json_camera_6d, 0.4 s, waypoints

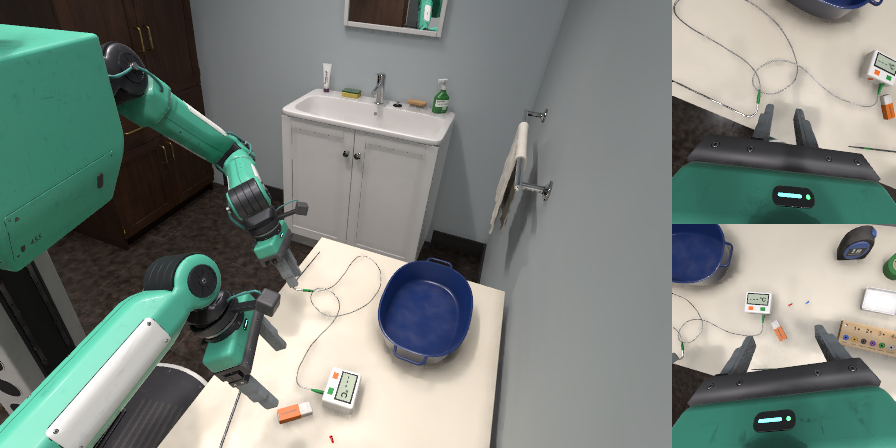R -96 223 608, 47 72 51, -2 59 -81, 88. L -96 120 910, 41 82 39, -11 47 -88, 30. Base. Camera 704, 5 -82 -57
{"right": {"position": [-0.096, 0.223, 0.608], "rotation": [0.885, -0.368, -0.286, -0.017, 0.587, -0.809], "gripper": 0.088}, "left": {"position": [-0.096, 0.120, 0.910], "rotation": [0.906, -0.315, -0.283, -0.110, 0.470, -0.876], "gripper": 0.030}, "base": [0.000, 0.000, 0.000]}

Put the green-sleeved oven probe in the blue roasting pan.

{"right": {"position": [-0.120, 0.216, 0.586], "rotation": [0.803, -0.508, -0.311, 0.039, 0.566, -0.823], "gripper": 0.088}, "left": {"position": [-0.100, 0.101, 0.945], "rotation": [0.893, -0.329, -0.307, -0.077, 0.560, -0.825], "gripper": 0.030}, "base": [0.000, 0.000, 0.000]}
